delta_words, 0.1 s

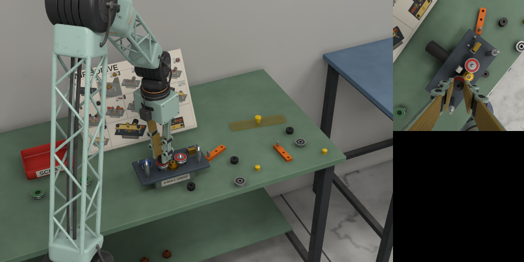R -157 1174 1401, 0 100 0, 77 0 -64, 26. Base. Camera 1298, -2 61 79, 100 4 0

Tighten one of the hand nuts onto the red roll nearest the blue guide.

R cw 20 close 26 B500500500
